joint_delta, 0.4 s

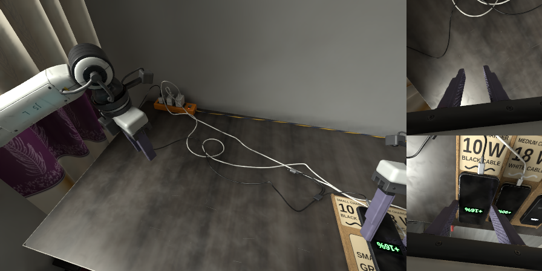R joints 63 71 -67 102 -83 108 42, 324 -379 82, -42 7 -91, -17 -99 0, 71. L joints 66 44 -57 107 -106 100 19, 483 197 129, 14 -10 -98, -57 -82 0, 41. Torso joints 299. Base. Head 5 44. Camera 152 7 522, 72 6 -69, 9 -100 0

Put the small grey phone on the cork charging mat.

R445552484580492431521490 B500500500 E500499
